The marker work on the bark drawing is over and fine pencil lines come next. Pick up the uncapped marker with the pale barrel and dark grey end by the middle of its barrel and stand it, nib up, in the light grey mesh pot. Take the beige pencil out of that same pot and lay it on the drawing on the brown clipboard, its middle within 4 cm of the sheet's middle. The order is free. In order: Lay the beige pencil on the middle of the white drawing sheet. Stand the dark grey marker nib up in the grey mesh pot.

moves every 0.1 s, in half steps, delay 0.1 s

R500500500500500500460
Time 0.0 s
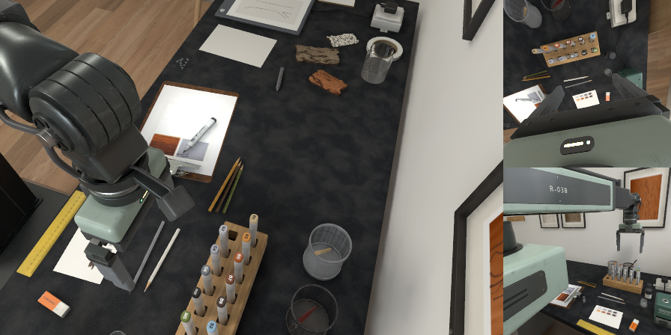C554 R468625309500600500466500406110e446558321

R506500502500496502460
R516500507498490504460
R530500511494482508461
R539498514491476514500
R549496516491470516500
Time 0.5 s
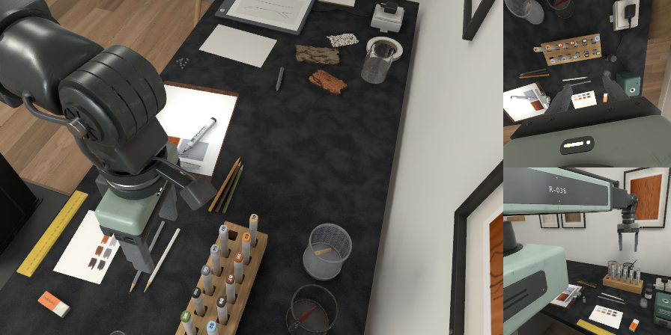C554 R475625311493600495481494402068e455558325

R553496518491468516500
R551494520491468516500
R553492520491468518500
R555490520491468518500
R555490520489468518500
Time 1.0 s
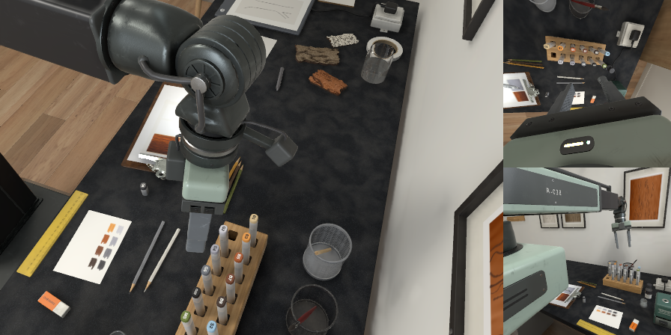C554 R487623316482597485508486401060e476558335

R555488522489468516500
R557486522491470516500
R557482522491470518500
R557480524489470518500
R559480525489470518500
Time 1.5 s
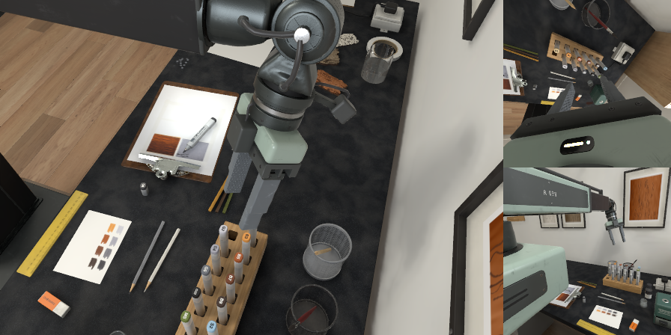C554 R504619323473591468541480411060e495558348

R561478527489470520500
R563478527489470520500
R563476531489470520500
R563474531489470520500
R567470533489472522500
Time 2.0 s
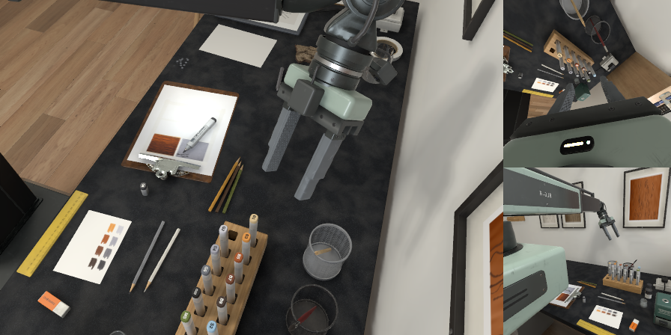C554 R520612331468581451566483427060e515558364

R565470533489474522500
R563470531489474520500
R553472526489476518500
R543478522491482514500
R527486513496488508500
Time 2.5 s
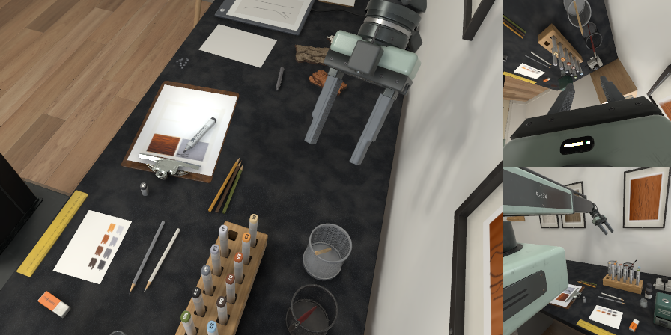C554 R533606338467572439581489442060e531558379

R514492507498494504500
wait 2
R500500500
R500502500
R500510500e500512502
R500524500e500524502
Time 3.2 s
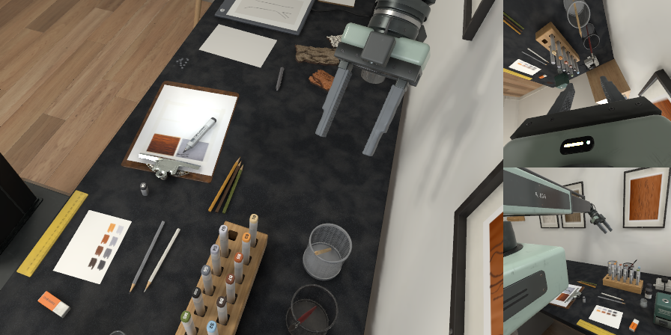C554 R535606339467571437583489444060e532559380

R500536500e500538502
R500546500e498542498
R500554500e496546496
R500558500e496546496
R500556500e496546498
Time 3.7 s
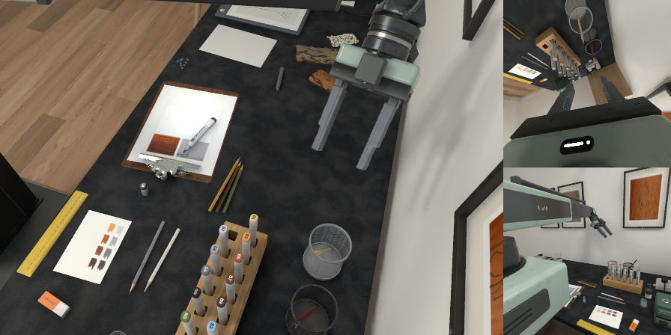C554 R535618339467572438582490444060e532570380

R500550500e498546500
R500552500e498546500
R500552500e498546500
R500550500e498546500
R500552500e498546500
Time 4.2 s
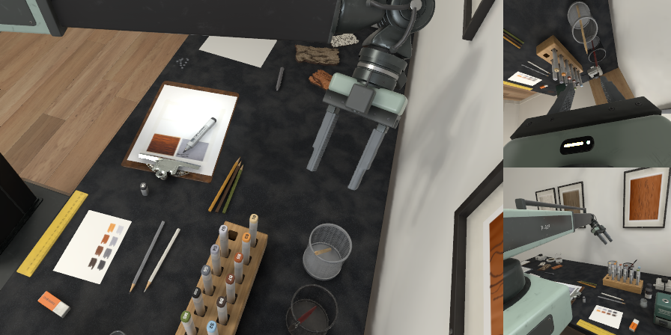C554 R535629339467572438582490444060e532582380

R500554502e498546500
R500550500e498546500
R500550500e498546500
R500552500e498546500
R500552500e498546500
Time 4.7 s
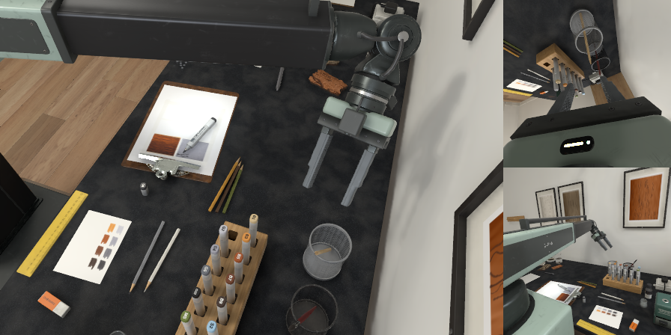C554 R535642339467572438582490444060e532595380

R500550500e500546500
R500542500e502546504
R500532500e502538506
R500518500e500522504
R498504500
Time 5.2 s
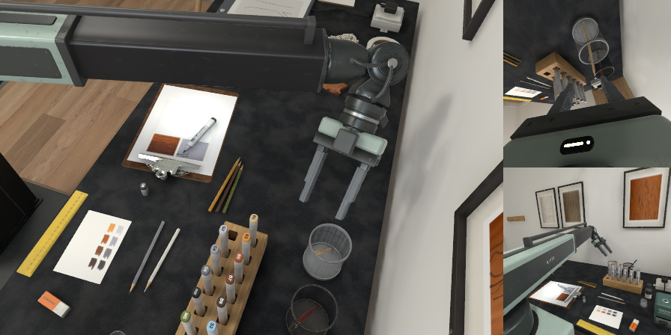C554 R535653339467571437583489445060e532605380

hold
hold
hold
R504510492504500494460
R507524484511498488460
R509538474519498483460
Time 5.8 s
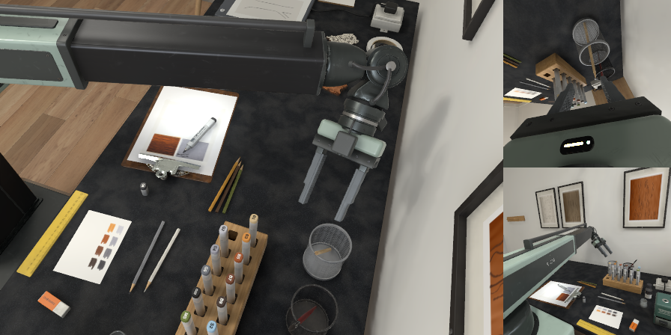C554 R536655337470574440582488444060e531605378

R511546468527500479500
R510550462531504477500
R506546462533506479485
R498538464533510485500
R491530468532512491500
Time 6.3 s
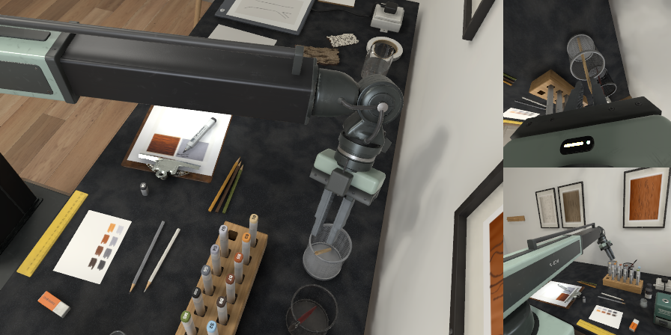C554 R538665329481590460579489439020e525605356

R489522476526512497500
R489512483520510499500
R492506492512506501500
R496502496506504500500
hold
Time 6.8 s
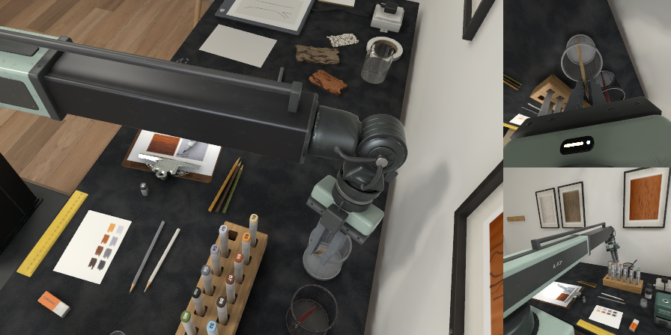C554 R536669324480596479573500432019e524605343

hold
hold
R500500500500500500481
hold
hold
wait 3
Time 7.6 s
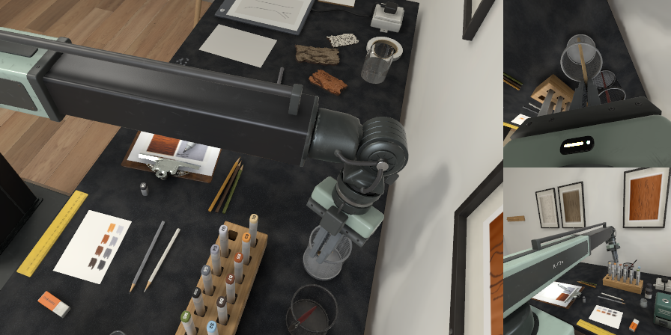C554 R536669324480596479572500431006e524605342

R500498502496500500500
R498496506488502497500
R498490508480504495500
R496486510476504493500
R496482510474504493500
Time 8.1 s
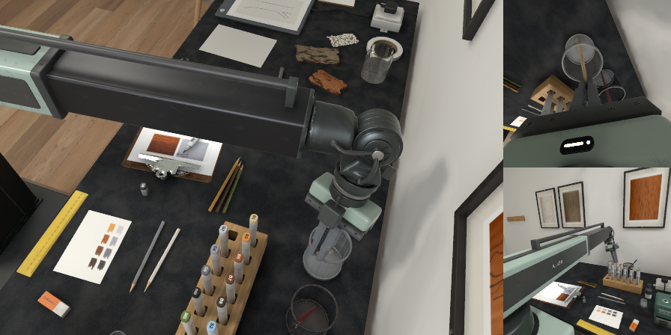C554 R535668325483593468571489430006e522605350

R495480514472504491500
R491478514472506491500
R487476515474508489500
R485476515476508489500
R483474519476508489500
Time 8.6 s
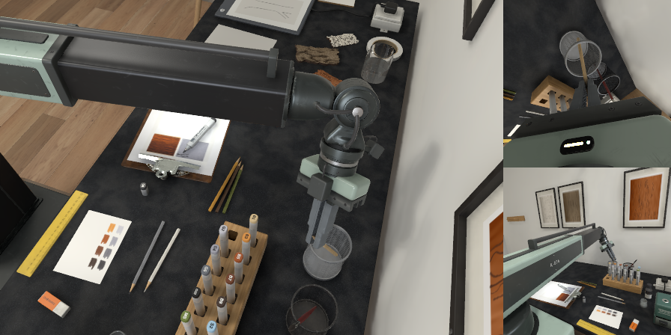C554 R533662329489585449565467431006e515605366

R481474521479512487500
R479476523481514485500
R477480525483514483500
R477482527487516481500
R479486527489516481500
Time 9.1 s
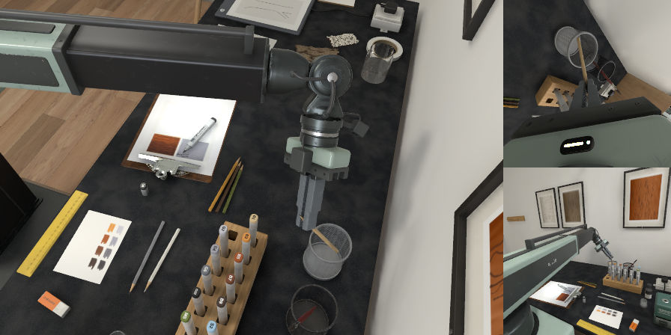C554 R528657335493577437552449432006e506605379

R479488527491516482500
R479490529493518480500
R479492531493518480500
R477492531493518480500
R477492533495518480500
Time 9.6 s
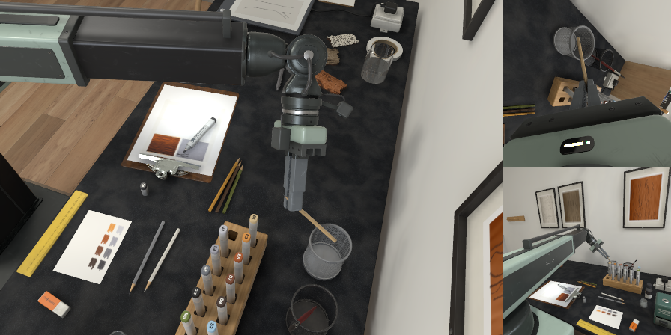C554 R522654342497573432530436430006e498605388

R474494539495520478500
R472494545497522478500
R466496553497524476500
R461498558499526476500
R459502566501526474500
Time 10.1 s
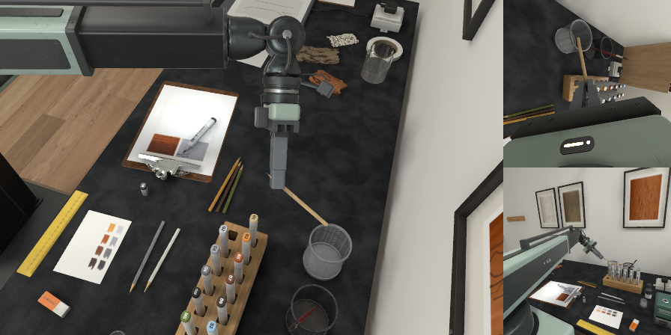C554 R514653354499571429502429429006e489605400

R457504568501528474500
R455504570501528474500
R455504572501528474500
R455504572503530474500
R455506572503530476500
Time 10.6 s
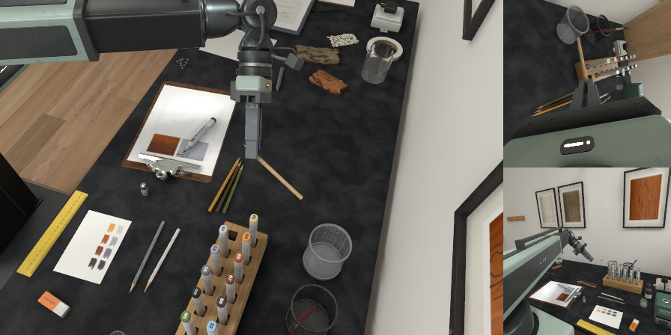C554 R503653372499572430467434432006e478605415

R455506572503530476500
R455504572501528474500
R455504572501528474500
R453506572503530474500
R453506572503530476500
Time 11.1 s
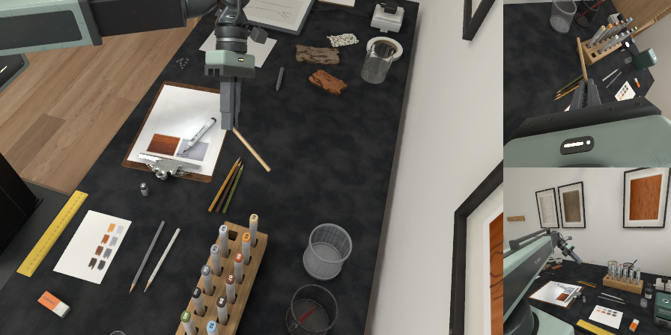C554 R489654393498573432434448446006e467605430

R453506572503528476500
R453504572501528474500
R453504570501530474500
R453506572503530474500
R453506572503528474500
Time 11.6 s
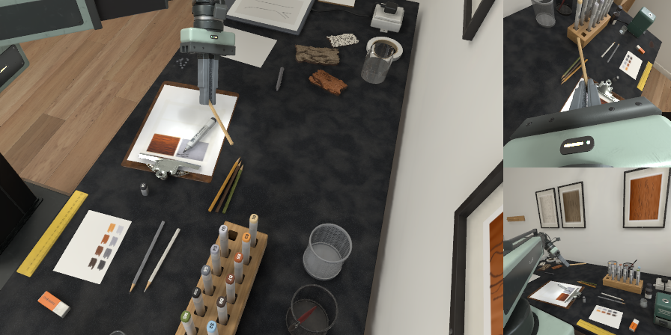C554 R478655410498575434414466463006e455605445

R453506572503528474500
R453506570503528476500
R453504568503528476500
R455504566503528476500
R459504558503526478500
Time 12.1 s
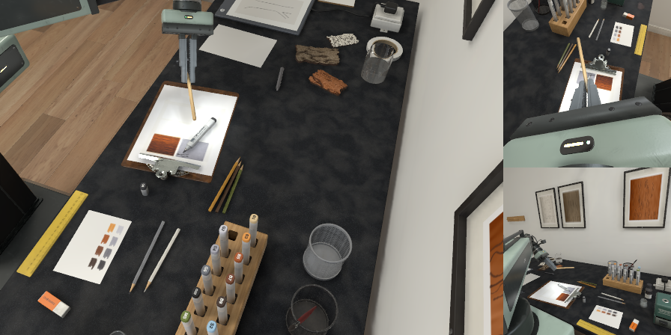C554 R464656430500577436401490489006e443605459

R468504547503520484500
R479502531502512490500
R489502518500506494500
hold
R498500500500502500500
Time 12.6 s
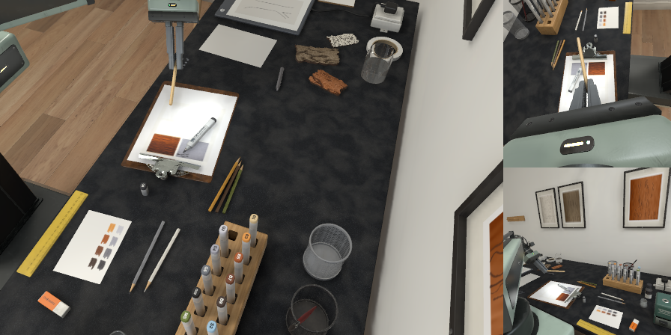C554 R459657437501577437400500499006e438605465

hold
R500500500500500500500
hold
R500504500
R500512500e500514500
R500526500e500526500
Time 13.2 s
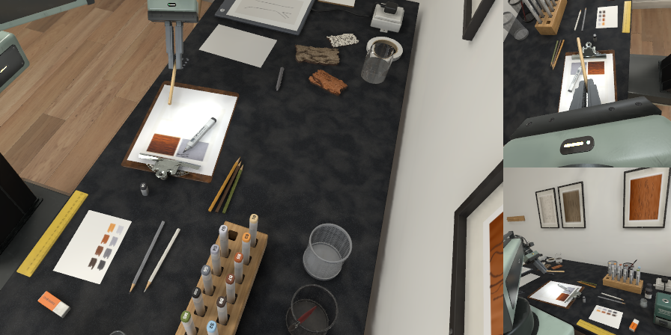C554 R459658437500577437400500499006e438606465

R500540500e500538498
R500552500e498546496
R500558500e498546492
R500556500e498546494
R500556500e498546496
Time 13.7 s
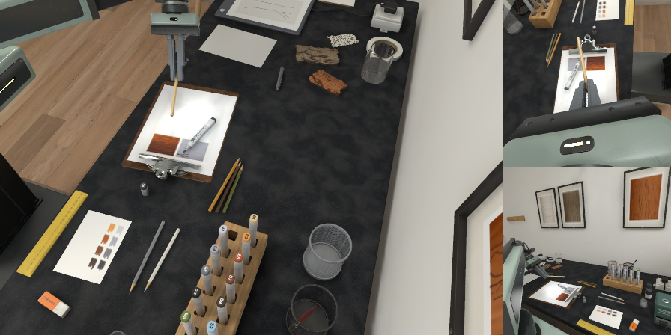C554 R459670437500578438400500499006e438618464

R500554500e498546496
R500554500e500546498
R500552500e500546500
R500552500e500546500
R500552500e500546500
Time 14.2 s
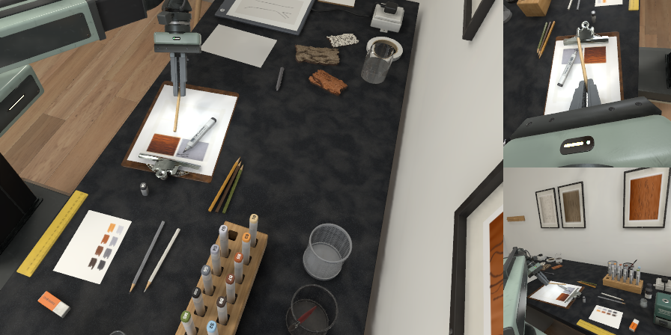C554 R459681437500578438400500499006e438630464

R500550500e500546502
R500540500e500546506
R500526500e500532506
hold
R500500500
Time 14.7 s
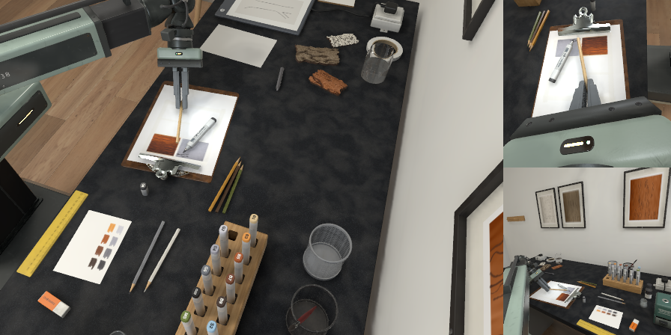C554 R459691437500577436400500499006e438639465

hold
hold
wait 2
R500502500
R500504500
R500504500
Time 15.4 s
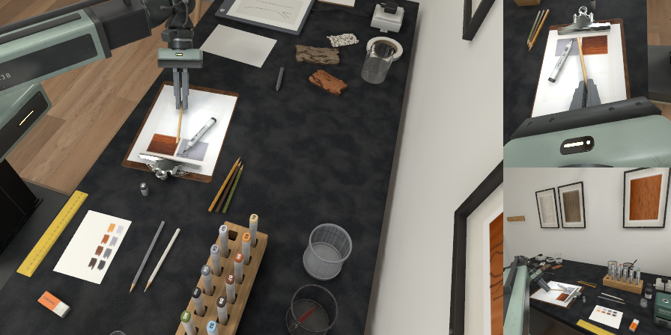C554 R459691437500577437400500499006e438639465

R500506500
R500508500
R500508500
R500508500
R500510500
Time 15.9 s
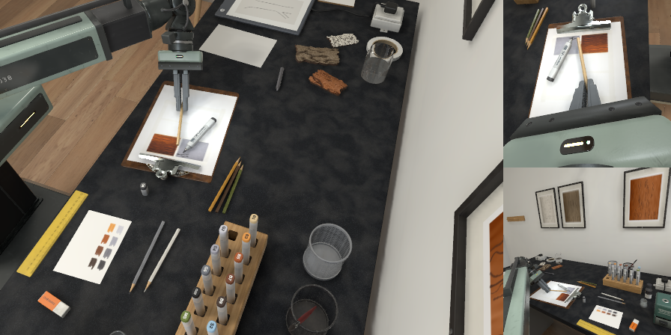C554 R459693437501577436400500499006e438641465

R500500500e500498498
hold
hold
hold
hold
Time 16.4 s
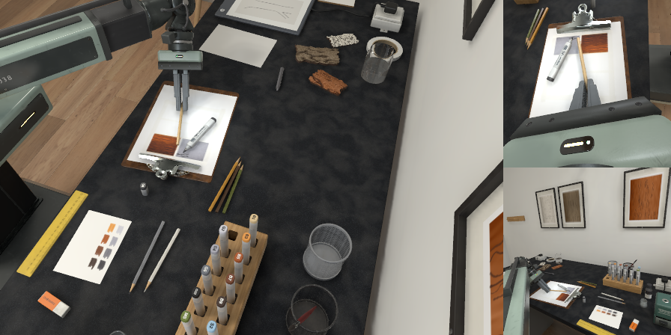C554 R459693438500577436400500499006e438641465

R500500500
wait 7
R500500500500500500516
hold
hold
hold
hold
hold
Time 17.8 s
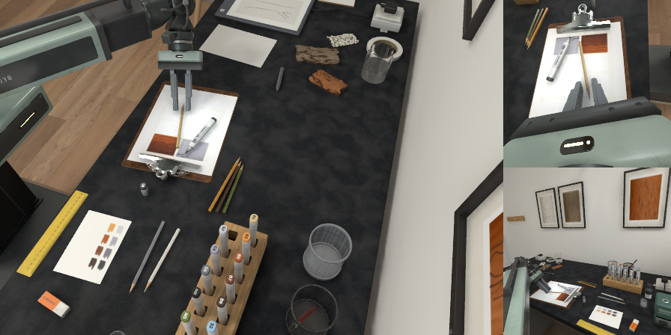C554 R459693438500577436400500499022e438641465

hold
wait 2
R500490500e500490500
R500474500e500474500
R500458500e500460502
R500446500e502454504
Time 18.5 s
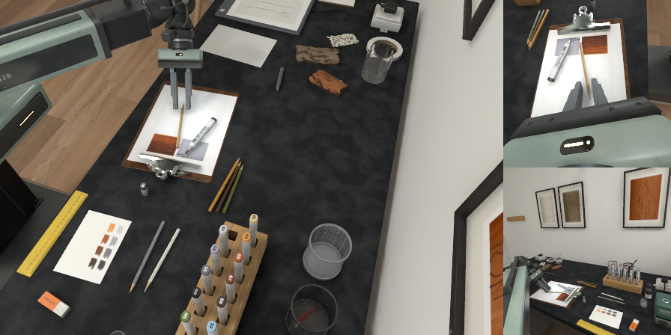C554 R459689438500577436400500499022e438636465

R500438500e502454508
R500442500e502454506
R500446500e500454502
R500448498e500454500
R500450500e500454500
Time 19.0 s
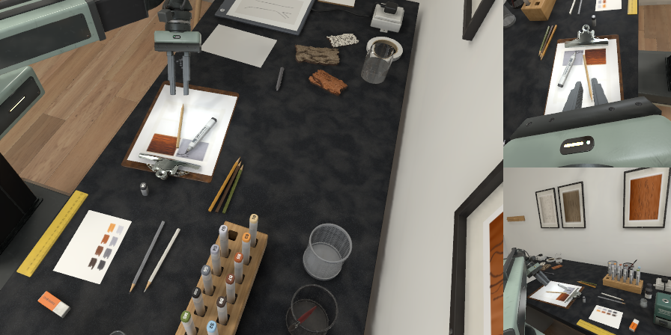C554 R459676438500576435400500499022e438624466

R502458500e500454496
R502472500e500466494
hold
hold
hold
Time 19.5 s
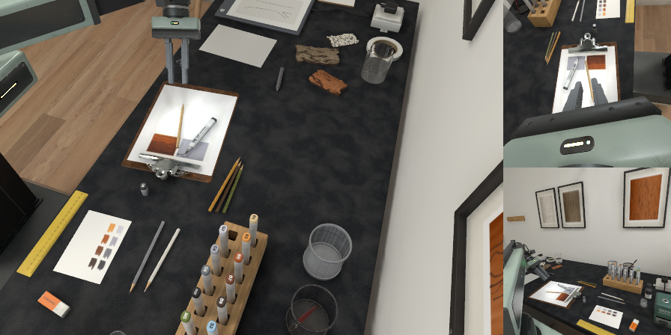C554 R459669438500577436400500499022e439617465

hold
R500506492504504498516
R503516484510508496500
R507524476518514495500
R513532475524516493500
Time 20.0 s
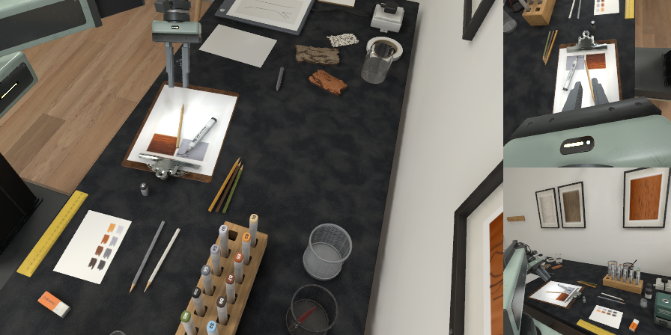C554 R460673434498583444400502507038e440617459

R515534473526518493500
R515532471528518493500
R515530471528518491500
R515526471528518489500
R513524473528518491500
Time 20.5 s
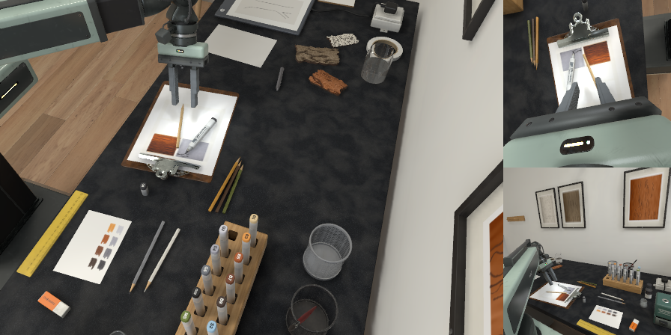C554 R464680427497593465403505522038e443617440

R513520473528518491500
R515516473528518491500
R515512473528518491500
R515508473528518491500
R515504473528518491500
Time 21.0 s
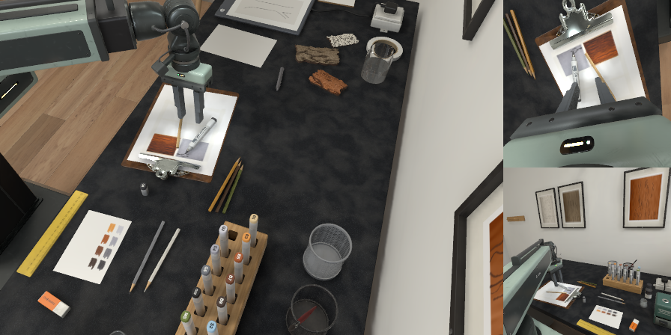C554 R468684419501600493409504541038e443617420

R513502475528516491500
R513498477526516491500
R511496482520512493500
R509496486514510495500
R504498492508506496500
